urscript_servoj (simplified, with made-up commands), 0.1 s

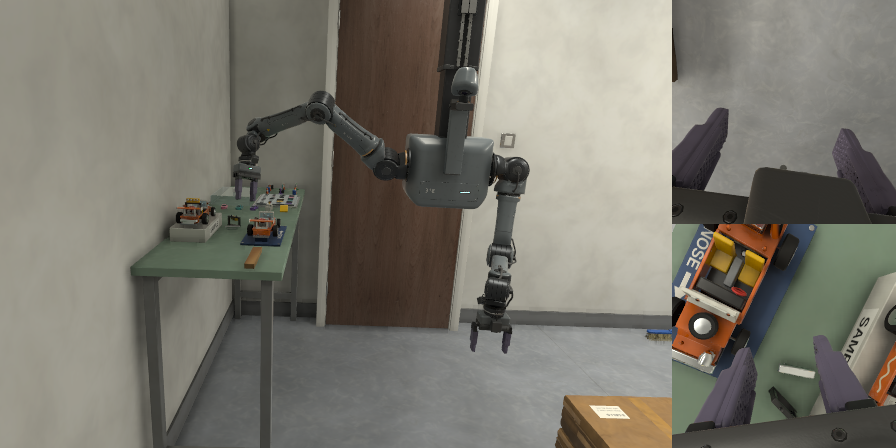R joints 154 44 79 80 73 35 -84, 149 -776 986, 33 2 -94, 63 -75 21, 51. L joints 6 -2 -18 88 -3 -94 21, 450 107 583, 0 0 -100, 0 -100 0, 94. Torso joints 285. Base. Camera 1813 -384 1325, -97 -3 -25, -4 100 5
right: servoj([2.6910, 0.7744, 1.3819, 1.4006, 1.2755, 0.6025, -1.4678])
right: rq_move(118)
left: servoj([0.1093, -0.0399, -0.3112, 1.5304, -0.0490, -1.6466, 0.3625])
left: rq_move(0)
set_torso([0.285])
set_base([0.000, 0.000, 0.0000])

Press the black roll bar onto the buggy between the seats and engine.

right: servoj([2.6536, 0.8388, 1.3446, 1.2421, 1.2643, 0.6945, -1.6532])
right: rq_move(209)
left: servoj([0.1083, -0.0391, -0.3122, 1.5321, -0.0488, -1.6475, 0.3632])
